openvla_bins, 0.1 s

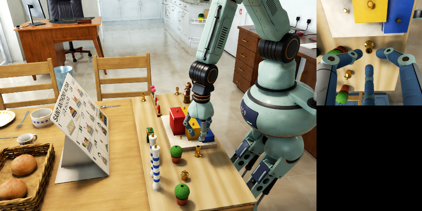R 156 111 971, 1 88 48, 92 17 -35, 30, tips 0 -23 147, 20 11 147, -20 12 146. Base. Camera 663, -2 -88 -47

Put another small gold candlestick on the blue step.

128 132 129 128 126 127 55 128 128 128 128 128 128 128 128 128 128 128 128
